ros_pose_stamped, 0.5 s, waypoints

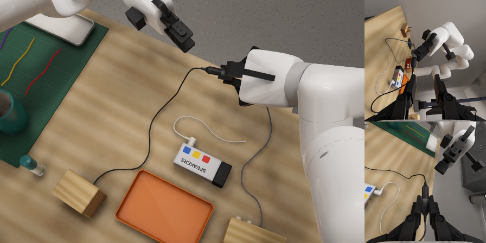R 582 -141 177, 18 77 -62, 91 11 40, 15. L 625 -16 187, -50 -87 1, -13 9 99, 36. Camera 209 -168 896, 32 12 -94, 34 -94 0
right_pose: {position: {x: 0.5816, y: -0.1414, z: 0.1770}, orientation: {x: -0.533, y: -0.724, z: -0.403, w: 0.172}}
right_gripper: {position: 0.0147}
left_pose: {position: {x: 0.6246, y: -0.0156, z: 0.1866}, orientation: {x: 0.663, y: -0.232, z: -0.129, w: 0.700}}
left_gripper: {position: 0.0358}

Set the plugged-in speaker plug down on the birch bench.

right_pose: {position: {x: 0.5934, y: -0.1648, z: 0.0904}, orientation: {x: -0.589, y: -0.680, z: -0.328, w: 0.288}}
right_gripper: {position: 0.0000}
left_pose: {position: {x: 0.6023, y: 0.0410, z: 0.2200}, orientation: {x: 0.662, y: -0.232, z: -0.128, w: 0.701}}
left_gripper: {position: 0.0847}
